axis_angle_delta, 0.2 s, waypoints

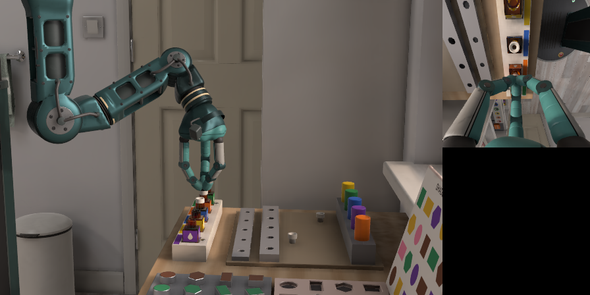R 343 82 91, 0 -1 -100, -84 54 0, 1, tips 0 -9 153, 7 4 153, -8 5 154. Base. Camera 471 -1232 422, -7 98 -19, 100 7 0

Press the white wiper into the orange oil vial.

position: 0.0 0.0 -0.2; rotation: 0.81 0.34 -0.48 0.1; gripper: 0.0; thumb: 0.0 0.3 -0.2; index: -0.4 -0.2 -0.3; middle: 0.5 -0.3 -0.3
base: 0.0 0.0 0.0
